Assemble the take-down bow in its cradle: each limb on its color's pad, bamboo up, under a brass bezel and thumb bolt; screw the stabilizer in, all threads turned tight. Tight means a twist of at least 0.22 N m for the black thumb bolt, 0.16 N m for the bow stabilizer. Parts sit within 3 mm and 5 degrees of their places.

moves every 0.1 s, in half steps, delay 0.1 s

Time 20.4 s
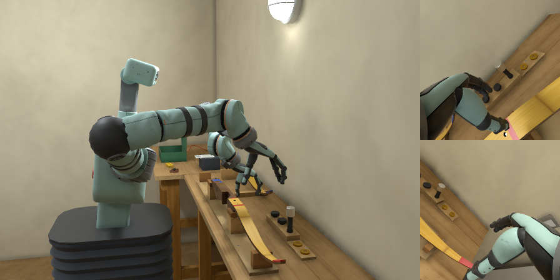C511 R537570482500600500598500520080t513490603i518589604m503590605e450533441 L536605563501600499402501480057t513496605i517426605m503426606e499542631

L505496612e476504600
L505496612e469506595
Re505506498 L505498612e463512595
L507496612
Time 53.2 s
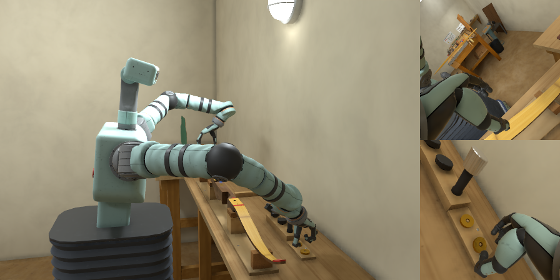C511 R577636523500600500585500552022t514515590i514564591m505536563e511554468 L498590701501600501598499518058t513496605i517426605m503425606e451533690

R500502500
R500508500
R502518501
R502526501
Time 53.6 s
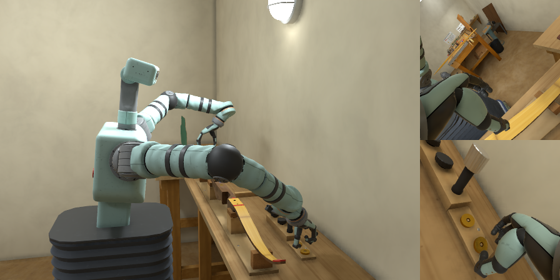C511 R578638523500600500585500552022t514515590i514564591m505536563e511554468 L498590701501600501598499518058t513496605i517426605m503425606e451533690

R499524502
R498520499
R498512499
R498504499
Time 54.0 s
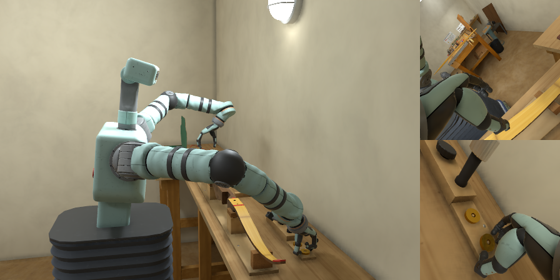C511 R578643523500600500585500552022t514515590i514563591m505536563e512558470 L498590701501600501598499518058t513496605i517426605m503425606e451533690

hold
R496502500498500499500i499501501
hold
Ri499501502
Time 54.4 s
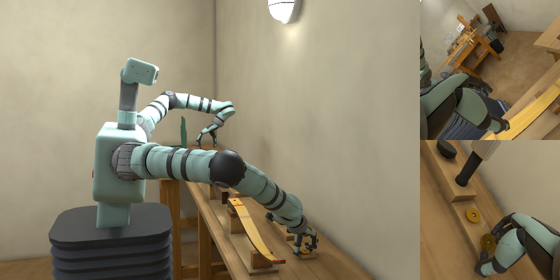C511 R578643523501600500585500552022t513515590i514563590m505536563e512558470 L498590701501600501598499518058t513496605i517426605m503425606e451533690

Rt500502500i500498501
Rt500504500i500496501
Rt501504500
Rt501504500i501496500
Ri500496501
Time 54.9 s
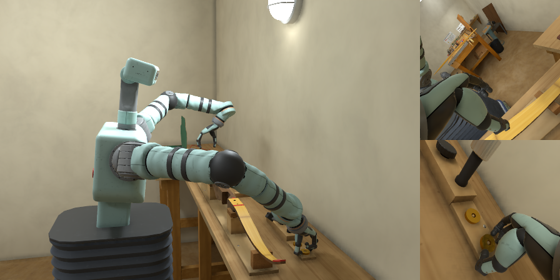C511 R578643524501600500585499552017t514519590i514560591m505536563e512558470 L498591701501600501598499518058t513496605i517426605m503425606e451533690

Rt500501500i500496501
Rt499497500i500496501
Rt500499500i500499500m500500499
Rt500503499i500498499m500500497
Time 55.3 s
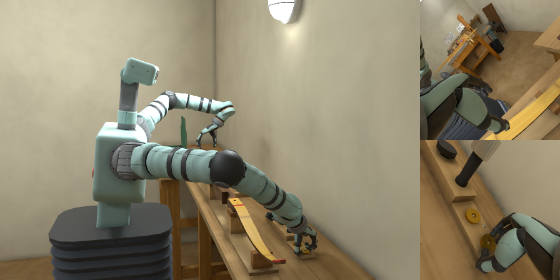C511 R578643524501600500585499552015t514519590i514558591m505536563e512558470 L498590701501600501598499518058t513496605i517426605m503425606e451533690

hold
Rt500504500i500497500m500500497
R496502499m500500497
hold
